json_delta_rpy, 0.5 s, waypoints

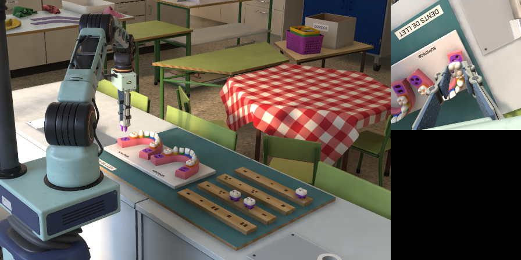R 507 445 132, 0 0 -100, 23 97 0, 26. Base. Camera -650 -1184 882, 63 68 -37, 74 -67 2

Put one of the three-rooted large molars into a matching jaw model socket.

{"arm": {"position": {"x": -0.5, "y": -0.3, "z": -34.5}, "rotation": {"roll": -0.1, "pitch": 0.1, "yaw": 0.0}, "grip": 0.15}}
